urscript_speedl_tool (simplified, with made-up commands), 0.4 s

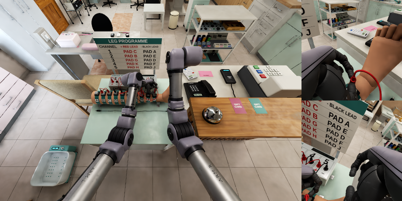R 112 457 450, -20 98 -5, 5 7 100, 9, tips 16 29 109, 22 63 110, 5 44 74, -11 40 66, -27 38 60. L 30 604 421, 52 78 -34, -44 -9 -89, 0, tips 15 -35 109, 22 -56 110, 5 -46 62, -12 -44 55, -28 -41 51. Base. Head 0 60. Camera 1571, 0 87 50, 100 0 0

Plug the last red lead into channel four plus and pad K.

right: speedl(in_tool([0.000, 0.000, 0.000, 0.00, 0.00, 0.00]), a=5)
right: rq_move(230)
right: set_thumb([0.000, 0.000, 0.000])
right: set_index([0.000, 0.000, 0.000])
right: set_middle([0.000, 0.000, 0.000])
right: set_ring([0.000, 0.000, 0.000])
right: set_little([0.000, 0.000, 0.000])
left: speedl(in_tool([-0.010, -0.002, 0.014, -0.01, -0.01, -0.01]), a=5)
left: rq_move(255)
left: set_thumb([0.000, 0.000, 0.000])
left: set_index([0.000, 0.000, 0.000])
left: set_middle([0.000, 0.000, 0.000])
left: set_ring([0.000, 0.000, 0.000])
left: set_little([0.000, 0.000, 0.000])
set_base([0.000, 0.000, 0.000])
set_head([0.00, 0.00])
